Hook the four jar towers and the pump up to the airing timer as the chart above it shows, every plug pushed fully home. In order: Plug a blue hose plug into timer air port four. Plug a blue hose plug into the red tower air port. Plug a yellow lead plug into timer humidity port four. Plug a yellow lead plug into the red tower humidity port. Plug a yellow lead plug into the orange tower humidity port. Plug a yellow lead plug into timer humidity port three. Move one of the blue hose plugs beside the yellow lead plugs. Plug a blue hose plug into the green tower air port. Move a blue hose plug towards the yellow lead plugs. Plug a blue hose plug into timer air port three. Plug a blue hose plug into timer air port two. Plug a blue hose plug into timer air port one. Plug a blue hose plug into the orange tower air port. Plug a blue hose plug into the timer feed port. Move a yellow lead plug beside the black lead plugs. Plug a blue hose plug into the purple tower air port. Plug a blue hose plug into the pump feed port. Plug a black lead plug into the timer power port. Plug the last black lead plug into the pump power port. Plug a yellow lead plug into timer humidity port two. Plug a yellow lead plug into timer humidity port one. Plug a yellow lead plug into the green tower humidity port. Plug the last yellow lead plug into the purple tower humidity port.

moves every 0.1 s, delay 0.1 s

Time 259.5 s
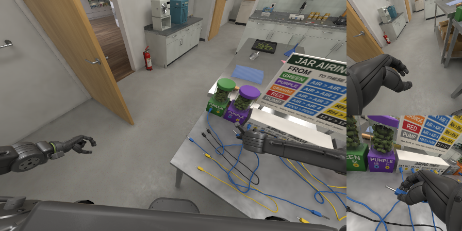C551 R593634328486592536593500536008t513530604i520550605m507550605r491536547l481536543e628562258 L407628312537593500501500400021t512478605i520444605m506444605r492467556l482467550e376531244 E504550

R582504466499529500500t503527488i497485494
R581504466500529500500t503526488i497486494m498487494
R581504466500528500500t504528487i497485494
R581504466500528499500
R582504467500528499500m498486493
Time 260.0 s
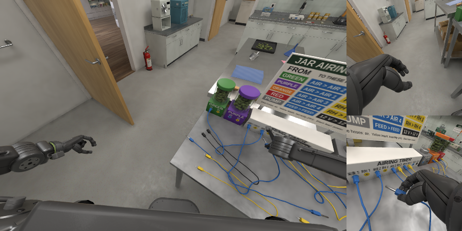C551 R626636315500593538600501498008t513529604i520550605m507550605r491536547l481536543e631558242 L407628312537593500501500400021t512478605i520444605m506444605r492467556l482467550e376531244 E504550

R582504467500528499500
R582505467500528500500
R581506468500528500500
R573518475500525499500
R562533485500520499500
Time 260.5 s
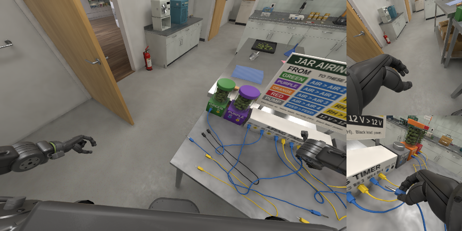C551 R658638303514593535592501461008t513529605i520550605m508550605r491536547l481536543e632555235 L407628312537593500501500400021t512478605i520444605m506444605r492467556l482467550e376531244 E504550

R547538501500513499500
R534533513e494519542
R520521517
R510509513500501499500
hold
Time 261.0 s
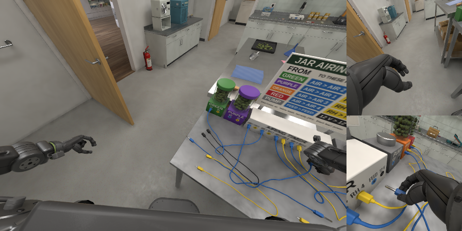C551 R678650301520593531583501444008t513529605i520550605m508550604r491536547l481536543e630561247 L407628312537593500501500400021t512478605i520444605m506444605r492467556l482467550e376531243 E504550

Rt504528487i497486494
Rt503521491i498490496m497490495
R499500500
hold
Rt502521492m498491496
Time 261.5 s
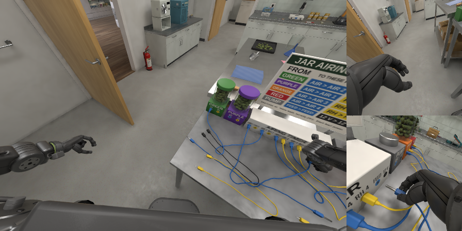C551 R679651303521593531583500444009t514529605i520550605m507550604r491536547l481536543e630562249 L407628312537593500501500400021t512478605i520444605m506444605r492467556l482467550e376531244 E504550

hold
R499500499
hold
R499500499
hold
R499499499
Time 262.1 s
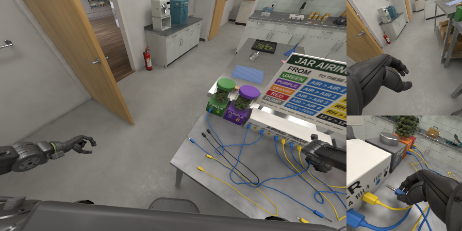C551 R678652303521593531583500444009t514529605i520550605m505550604r491536547l481536543e630563249 L407628312537593500501500400021t512478605i520444605m506444605r492467556l482467550e376531244 E504550

hold
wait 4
R503499502499497501500
R505499505498494501500t501521491
R507499508
R507499508
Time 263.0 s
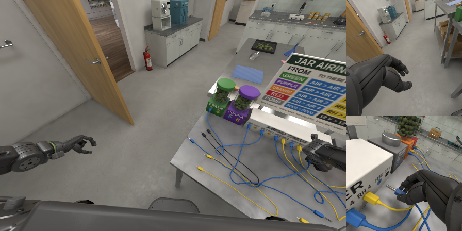C551 R679651304519593531585500447009t513529605i520550605m505550604r491536547l481536543e630563250 L407628312537593500501500400021t512478605i520444605m506444605r492467556l482467550e376531244 E504550

R505499506
R503499504
hold
hold
hold
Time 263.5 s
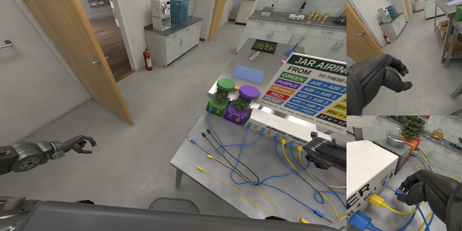C551 R681651307519593531586500448009t513529604i520550605m505550604r491536547l481536543e629563252 L407628312537593500501500400021t512478605i520444605m506444605r492467556l482467550e376531244 E504550

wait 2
R502499501
R503499503501500500500
R505499506
R505499508
R506499509
R506499510
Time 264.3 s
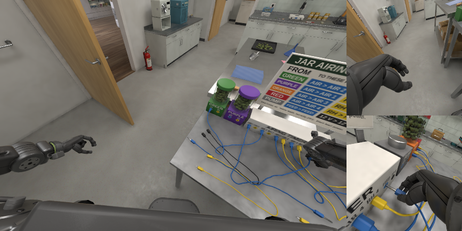C551 R682651308519593531586500448009t513529604i520550605m505550604r491536547l481536543e629564253 L407628312537593500501500400021t512478605i520444605m506444605r492467556l482467550e376531244 E504550

R505499507t500521492
hold
Rt502523490i498488495m499490495
Rt503526488i498487495m499489494
Rt504529486i497486494m500488493
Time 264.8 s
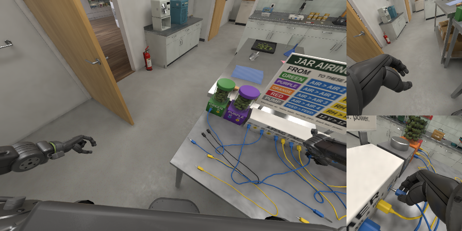C551 R684651311519593531586500448009t511529604i520550605m505550604r491536547l481536543e628565257 L407628312537593500501500400021t512478605i520444605m506444605r492467556l482467550e376531244 E504550

Rm500488494
R501500502t505533483i497483493m500485493
R501501504500503499500t508542472i497477489m498480489
R501502507501505499500t508543470i497477488m497479488
R501503508504503498500t509544469i496477488
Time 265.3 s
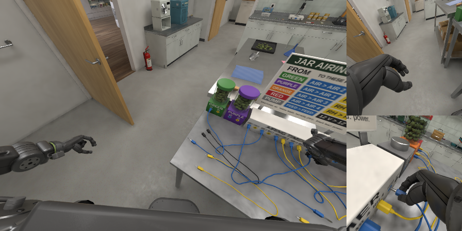C551 R684651311519593531585500448008t511529604i520549605m509549604r491536547l481536543e628566257 L407628312537593500501500400021t512478605i520444605m506444605r492467556l482467550e376531244 E504550

R502504507506499497500t510544469m497479487
R504503504503494498500
R505500504499493501500
R505499506495498503500
R504499509494503504500
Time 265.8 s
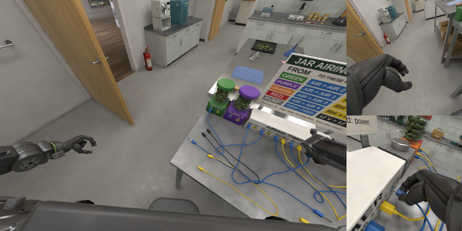C551 R686651313521592534586500448007t511529604i519549605m505549604r491536547l481536543e628567258 L407628313538593500501500400021t512478605i520444605m506444605r492467556l482467550e376531244 E504550

R503501511498507502500
R503503512503507499500
R505504512506503496500
R506505511506498496500
R507504510503494498500
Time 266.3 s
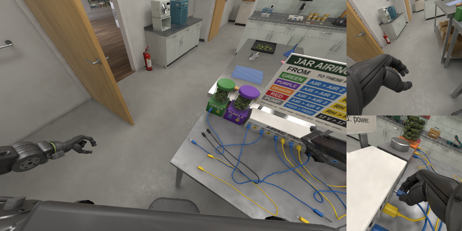C551 R686651315522592531582500443007t509529604i519549605m505549604r491536547l481536543e626568262 L407628313538593501501500400021t512478605i520444605m506444605r492467556l482467550e377531245 E504550

R506502507500493501500
R504502507498496502500
R503502507498500501500
R502502507499502500500
R502502507500502500500
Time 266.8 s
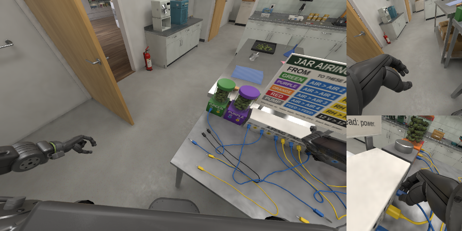C551 R688651316521592533585500447007t509529604i519549605m505549604r491536547l481536543e626569263 L407628313538593501501500400021t512478605i520444605m506444605r492467556l482467550e377531245 E504550

hold
hold
hold
R501501503t508537479i498482491m499484491
R500500500t502514496i499494498m500494498
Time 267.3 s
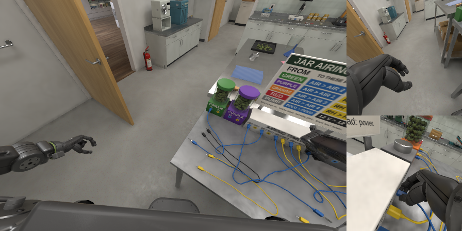C551 R688651316522592532583500445007t509529604i519549605m505549604r491536547l481536543e626569264 L407628313538593501501500400021t512478605i520444605m506444605r492467556l482467550e377531245 E504550

Rt500499500i500501500m501500500
R499498499t500499500i500501500m501501500
R497488496t501499500i500502500m500502500
R492475489t501499500i500502500m499502500
R484459476t501494500i500505500m499505500r500499501l500499501
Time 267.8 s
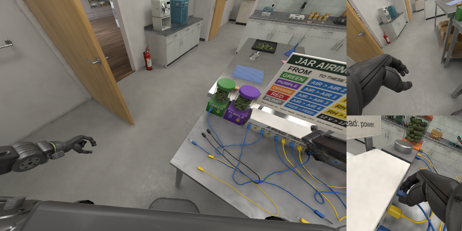C551 R686650315521592532584500445013t509527604i518552605m506552605r491536547l481536543e626568260 L407628312537593500501500400021t512478605i520444605m506444605r492467556l482467550e376531243 E504550

R472450465500497500500t502494500i501505500m500505500r500500503l500500502
R453453468500490500500t503496500i501503500m500503500r500499503l500499503
R435462480500480501500t503499500r500498504l501498505
R421476497500472501500t502501500i501500500m500499501r500498505
R414487510500466501500r500499504l500499502
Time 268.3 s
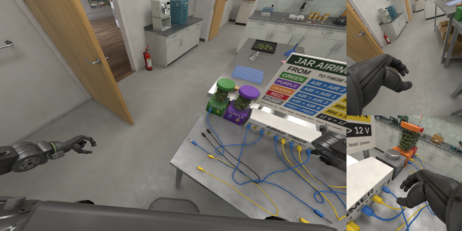C551 R671633306518592534590499456022t512522604i519556605m505557605r492534551l482534547e632556239 L407628312537593500501500400021t512478605i520444605m506444605r492467556l482467550e376531244 E504550

R410495517500463501500l500500501
R409498520500461501500r500500502l500500501
R409499521500461501500
R409500522500461501500
R409500522500461501500l501500501
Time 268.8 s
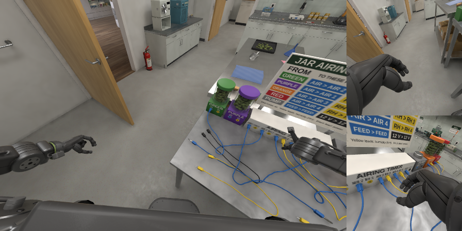C551 R636631313500593538600499503021t512522604i520556605m505556606r492534555l482533549e632554232 L407628312537593500501500400021t512478605i520444605m506444605r492467556l482467550e376531244 E504550

R409500522500461501500
R408500522500460501500
R408499522500460501500e498509535
R408499522500461501500
R409498523500461500500
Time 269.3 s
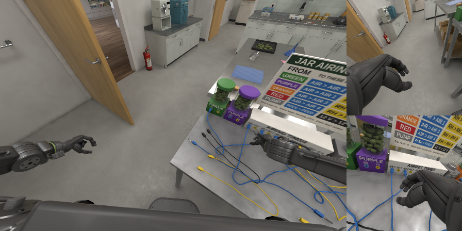C551 R600631322480593532585500553021t512522604i520556605m505556606r492534556l482533550e632558241 L407628312537593500501500400021t512478605i520444605m506444605r492467556l482467550e376531244 E504550

R409499523500461500500
R409499523500460500500
R409500522500461501500e479509558
R412499521500462501500e475507558
R424499518500468501500e475503552
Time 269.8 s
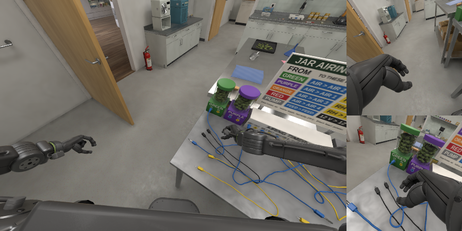C551 R565631332467593517547500588021t512522604i520556605m505556606r492534556l482533550e627562261 L407628312537593500501500400021t512478605i520444605m506444605r492467556l482467550e376531244 E504550

R440499514501474501500
R462499508501483501500
R480499503
hold
hold
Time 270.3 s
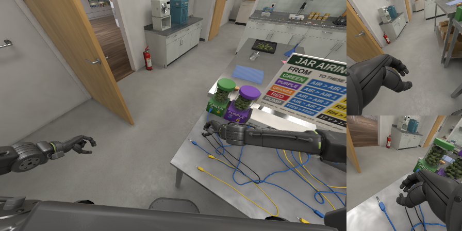C551 R546631336463593508521500598021t512522604i520556605m505556606r492534556l482533550e620563276 L407628312537593500501500400021t512478605i520444605m506444605r492467556l482467550e376531243 E504550

hold
R500500500500500500500
B500500499
B496502490
B490505473
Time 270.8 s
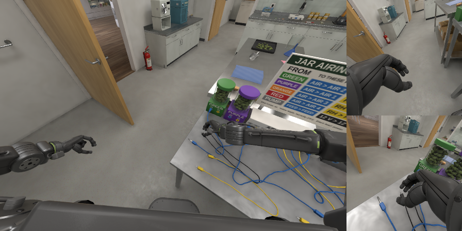C551 R545631336463593508520500598021t512522604i520556605m505556606r492534556l482533550e619563277 L407628312537593500501500400021t512478605i520444605m506444605r492467556l482467550e376531243 E504550

B484509455
B479512442
B477513438
B479512441
B483509451
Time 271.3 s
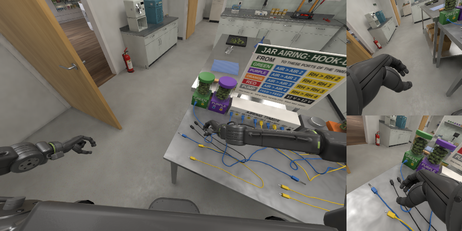C551 R545631336463593508520500598021t512522604i520556605m505556606r492534556l482533550e619563281 L407628312537593501501500400021t512478605i520444605m506444605r492467556l482467550e376531242 E504550

B488506466
hold
hold
hold
hold
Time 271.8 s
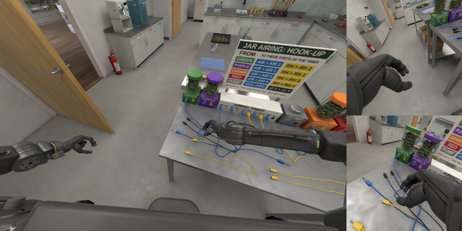C551 R545631336463593508520500598021t512522604i520556605m505556606r492534556l482533550e619563277 L407628312537593500501500400021t512478605i520444605m506444605r492467556l482467550e376531244 E504550

hold
R500501498
R498512499
R496524501
R493534502
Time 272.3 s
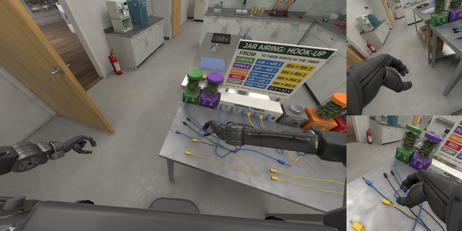C551 R545633336463593508520500598021t512522604i520556605m505556606r492534556l482533550e619564277 L407628312537593500501500400021t512478605i520444605m506444605r492467556l482467550e376531244 E504550

R492537502
R493528500
R496516499
hold
hold
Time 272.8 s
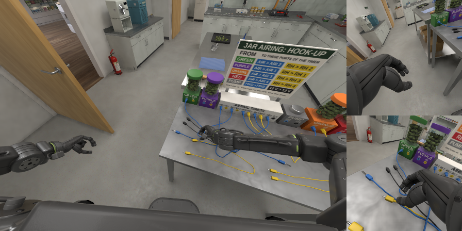C551 R542644337463593508520500598021t512522604i520556605m505556606r492534556l482533550e615571280 L407628312537593500501500400021t512478605i520444605m506444605r492467556l482467550e376531243 E504550

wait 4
R501499499
hold
hold
R497510500500498500500e496502505
R493521501500495500500
R490530501500494500500
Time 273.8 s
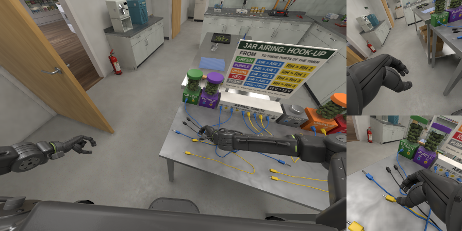C551 R542646337463593507519500598021t512522604i520556605m505556606r492534556l482533550e615572280 L407628312537593500501500400021t512478605i520444605m506444605r492467556l482467550e376531243 E504550

R488532501500495500500
R489530501500497500500
R490526501t500503500i500498500m500497500
R494518500t500505500i500495500m500494500
hold
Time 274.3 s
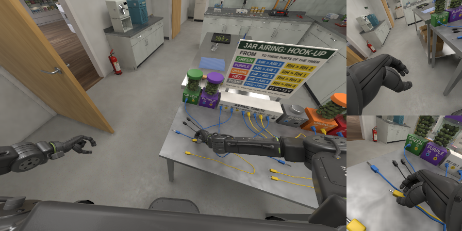C551 R537657338463593505514500599019t512524604i520555605m505554606r492534556l482533550e610578283 L407628312537593500501500400021t512478605i520444605m506444605r492467556l482467550e376531243 E504550

Rt500505500i500495500m500494500
Rt500501500i500495500m500495500
Rt500499500i500495500m500499500
Rt501507498i499497499m500497498
Rt502519494i498493497m499492496r500500498l500500498
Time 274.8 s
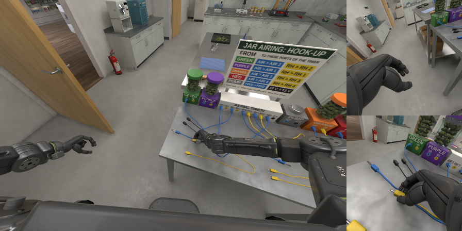C551 R537658339463593506514499599012t512525605i520549606m505550605r492534556l482533550e608580284 L407628312537593500501500400021t512478605i520444605m506444605r492467556l482467550e376531244 E504550

Rt503529488i498488495m499487494
R500502498t504531486i498486494m499486494r500500497
Rl501500498
Rr500500498
Rm499485493r500500498l501500498
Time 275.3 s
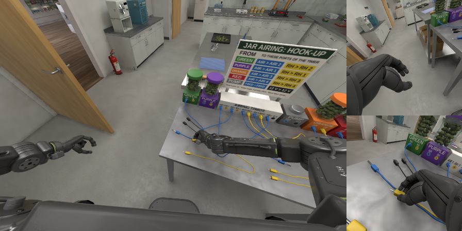C551 R537659339463593506514500599008t513529604i521549605m506550605r492533553l483533547e608580284 L407628312537593500501500400021t512478605i520444605m506444605r492467556l482467550e376531244 E504550

Rr500500498l500500498
R499500498
R499490499t503530485i496486494r500500498l500500498e501492503
R498480503500503500500e501487506
R491476517500512500500
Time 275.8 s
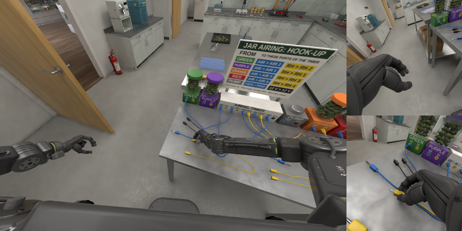C551 R537658338463593505514500599008t513529605i521549605m509549605r492533550l482533545e608580284 L407628312537593500501500400021t512478605i520444605m506444605r492467556l482467550e376531243 E504550

R485480532500523500500r500501498l500501499
R479491542500530500500
R478503543500531500500t503529486i498490496m495483492
R483514531500524500500e458520521
R490520517e470516512
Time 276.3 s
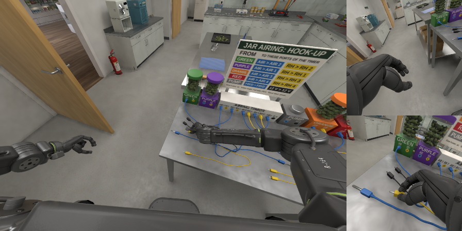C551 R531653352466593516544500590006t513530604i520546604m509551606r492534548l482534544e599581292 L407628312537593500501500400021t512478605i520444605m506444605r492467556l482467550e376531243 E504550

R497517506m495481489r500501499l500501499
hold
R501504499501501500500
R501503499
Rt504527487i497488494r499501500
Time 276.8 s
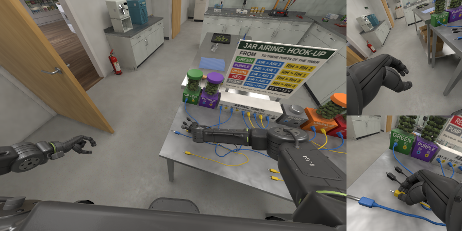C551 R529658355467593519551500586006t512531604i520547605m503551607r492535547l482535543e592585295 L407628312537593500501500400021t512478605i520444605m506444605r492467556l482467550e376531244 E504550

hold
hold
Rt504527487m501480488 L505500501500501500500
L512502504499503500500
L524505508499507500500
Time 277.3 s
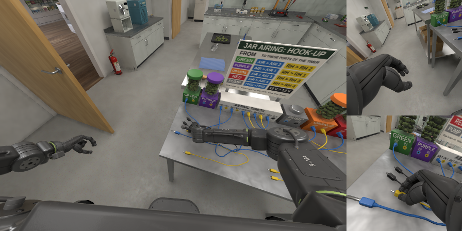C551 R529658355467592520551500586006t512531604i519547605m504551607r491536547l482535543e592585295 L408628312538593500501500400021t512478605i520444605m506444605r492467556l482467550e376531244 E504550

L538508513498511500500
L552510516499514499500
L563509518499516498500
Re499501500 L570506518500516497500e496551522
L571501517501515497500e498556519
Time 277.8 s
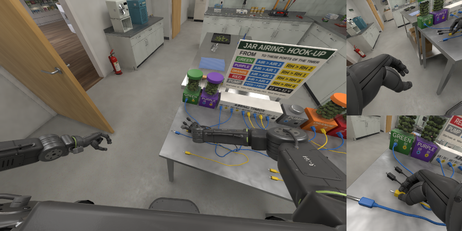C551 R529658355467592520551500586006t512531604i519547604m506551607r491536547l482535543e592585295 L422631317538592493487498401021t512478605i520444605m506444605r492467556l482467550e375540250 E504550

L567496516503513496500e502563512
L557490515504509496500e505568501
L541486513504504497500e508568490
Rt503526488i498488495 L523484511504498498500e512566480
L503485508503494499500e515561471
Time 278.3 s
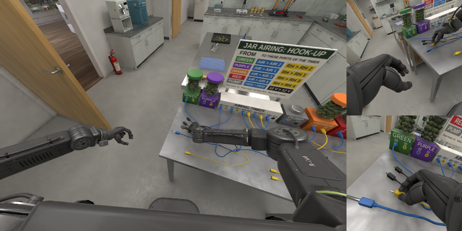C551 R529658355468592520551500586006t512531604i519547604m506551607r491536547l482535543e592585295 L448629324540591489470502405021t512478605i520444605m506444605r492467556l482467550e375564254 E504550

L486487505502490501500e516554464
L473490500500487502500e517546461
L466494495499486504500e517537461
L465497492498487504500e516528465
L468499491498489504500e513519471
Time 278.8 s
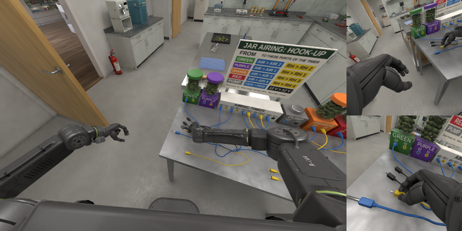C551 R529658355468592520551500586006t511530604i520546604m506551607r491536547l482535543e592585295 L441625325540591496484503401021t512478605i520444605m506444605r492467556l482467550e381585241 E504550

L477499492498492503500e509512480
L486499495e505506489
hold
hold
hold
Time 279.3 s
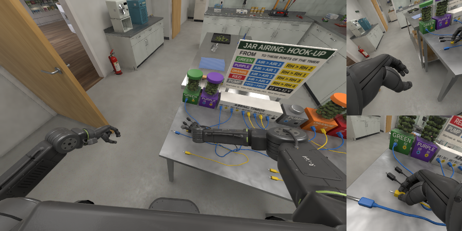C551 R529658355468592520551500586006t511530604i520546604m506551607r491536547l482535543e592585295 L434625323538593497492500400021t512478605i520444605m506444605r492467556l482467550e384590233 E504550

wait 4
L502499499
hold
Rt504527487m498479487
hold
hold
Rt503518493i498493497m499486492 L514501498
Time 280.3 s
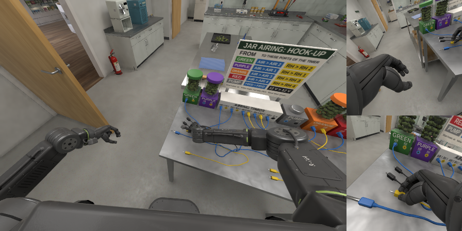C551 R529658355468592520551500586006t511530604i520546604m505551607r491536547l482535543e592585295 L434625323538593497492500400021t512478605i520444605m506444605r492467556l482467550e384590233 E504550

Rt501504499i500498500m500496499 L530504496500499500500
Rt500499500i500501500m501501500 L552508494500498501500
R502500498t500499500i501502500m501502500 L568510492e526540521
R505490496t500499500i500503500m501502500 L580511491500498500500
R509475494t500498499i500504500m500502499 L583511491500498500500
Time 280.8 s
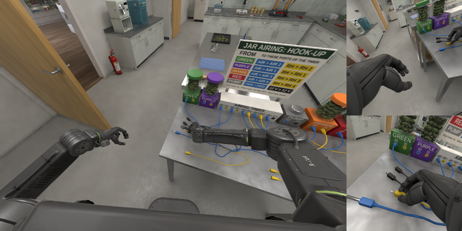C551 R529658355468593520551500586009t511528604i520546604m505553607r491536547l482535543e592585295 L446628322537593497494499400021t512478605i520444605m506444605r492467556l482467550e388596236 E504550

R512452493t500494500i500508501m500505499r500500501l500500501e524474497 L575508491501498500500
R516435490t501495500m500504499r500499504l501498502e530465495 L561505492501498500500
R528432480500497500500m500502499r500499503l500498504e542458485 L539502494
R542440469499495500500i500502500r500499505l501498504
R557458457499492500500r500499504l500499505
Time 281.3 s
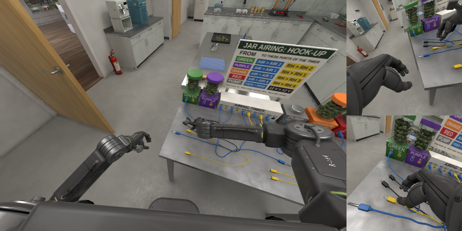C551 R534641352468593520551499586021t512523604i520555605m505557606r491535550l482533545e601576292 L473631318537593499497500400021t512478605i520444605m506444605r492467556l482467550e405614244 E504550

R567474450499490500500m500499500r500499504
R573486445500489500500r500500502
R575492443500489500500r500500502
R576494442499489500500r500500501
R575495442499489500500
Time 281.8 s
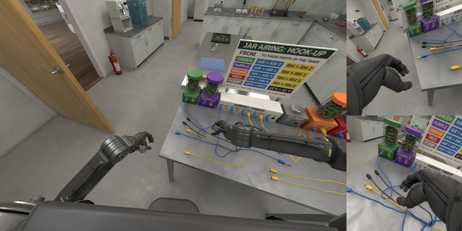C551 R559630334466593515540500592021t512523604i520556605m505556605r491534555l482532550e624564266 L475631318537593499497500400021t512478605i520444605m506444605r492467556l482467550e407615244 E504550

R575495442499488500500
R575495442500488500500
R574495443500489500500e496469409
R572495445500489500500
R561495455501491500500
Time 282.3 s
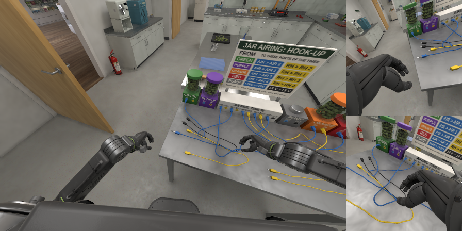C551 R588629311464593508525501597021t512522604i520556605m505556605r491534555l482532550e631553227 L475631319537593499497500400021t512478605i520444605m506444605r492467556l482467550e406615245 E504550

R548495466501493500500e492459477
R534495479
R520496489501499499500
hold
hold
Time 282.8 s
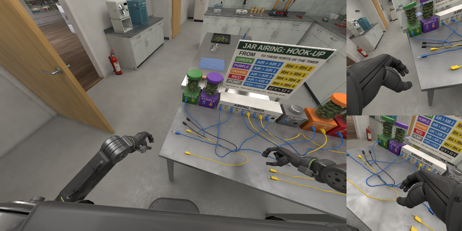C551 R606628298463593505516501599021t512522604i520556605m505556605r491534555l482532550e628540216 L475632319537593499497500400021t512478605i520444605m506444605r492467556l482467550e407615245 E504550

hold
hold
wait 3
R498500499 L498501499
L497501499
hold
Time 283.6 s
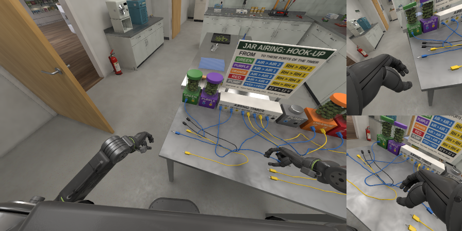C551 R607627298463593506517500599021t512522604i520556605m505556605r491534555l482532550e628540216 L474632319537593499497500400021t512478605i520444605m506444605r492467556l482467550e407615245 E504550

hold
hold
R499499499
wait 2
B501497498
B503490493
B505481488
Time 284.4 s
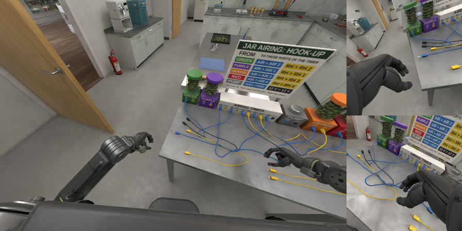C551 R607627298463593506517500599021t512522604i520556605m505556605r491534555l482532550e628540216 L474632319537593499497500400021t512478605i520444605m506444605r492467556l482467550e407615244 E504550

L503499500 B506473482
B508466478
B510459473
B512452469
B513447465
